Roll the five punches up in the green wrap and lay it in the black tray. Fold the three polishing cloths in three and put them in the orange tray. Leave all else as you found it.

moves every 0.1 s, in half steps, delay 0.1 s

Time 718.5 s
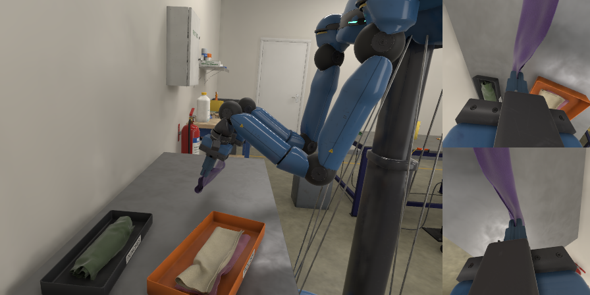C515 R505585531467594509410466528003e593568539 L488585476468594509590533471003e574565444

B498544501
B498550501
B498552501
B498552500
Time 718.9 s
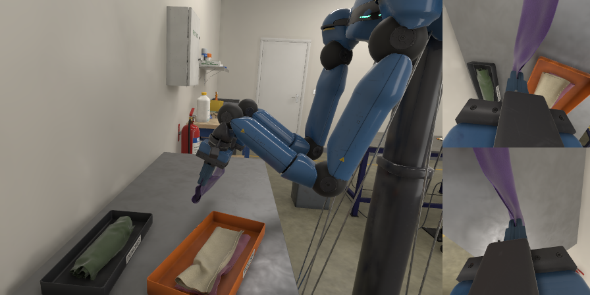C515 R504585511467594510410466527003e592568524 L487585456468594510590533472003e573565428

B499550500
B499546500
B499539501
B499530501
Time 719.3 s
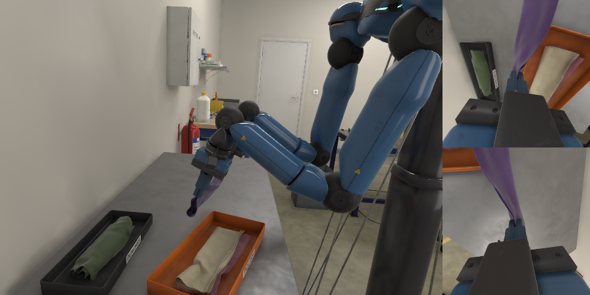C515 R503585490467594510410466527003e591568502 L486585434468594510590533472003e572565406

B499519500
B499509500
hold
hold
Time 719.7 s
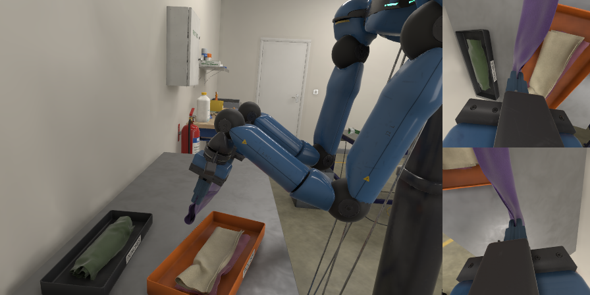C515 R502585482467594510410465527003e590568493 L486585426468594510590534472003e572565397

hold
hold
hold
hold
